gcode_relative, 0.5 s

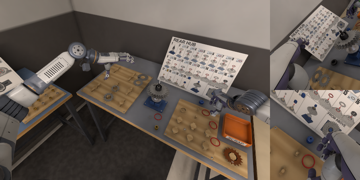R 602 -279 58, 0 21 -98, 99 -14 -3, 28, tips 16 17 107, 16 77 108, 6 44 74, -10 40 66, -21 39 60. L 625 212 198, 22 -35 -91, -48 78 -41, 96, tips 15 36 107, 22 -130 107, 4 -130 108, -13 -131 105, -31 -125 84. Base. Head 13 45. Camera 129 18 596, 68 16 -71, 23 -97 0

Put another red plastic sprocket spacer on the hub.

T1 G91 G1 X10.5 Y-1.9 Z-40.1 A0.0 B0.0 C0.0 S27.9
